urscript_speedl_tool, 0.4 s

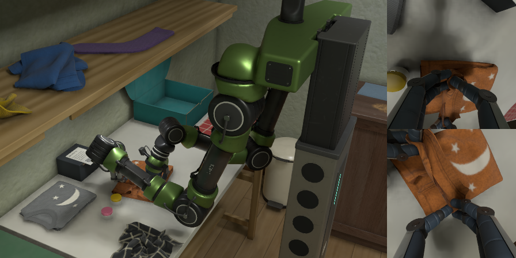R -102 992 1352, -4 94 33, 63 -23 75, 0, tips 0 -6 143, 12 7 145, -12 7 145. L -226 992 1390, 14 95 28, 19 -30 94, 0, tips 0 5 142, 12 -8 145, -12 -8 145. Base. Camera 1040, 1 49 87, 100 -3 0

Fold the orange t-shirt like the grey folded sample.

speedl(in_tool([0.000, 0.002, 0.000, 0.00, 0.00, 0.00]), a=5) # right
rq_move(255) # right
set_thumb([0.000, -0.003, 0.001]) # right
set_index([0.000, 0.003, 0.001]) # right
set_middle([0.000, 0.002, 0.001]) # right
speedl(in_tool([-0.001, 0.004, 0.001, 0.00, 0.00, 0.00]), a=5) # left
rq_move(255) # left
set_thumb([0.000, 0.006, 0.003]) # left
set_index([0.000, -0.003, 0.002]) # left
set_middle([0.000, -0.004, 0.002]) # left
set_base([0.000, 0.000, 0.000])
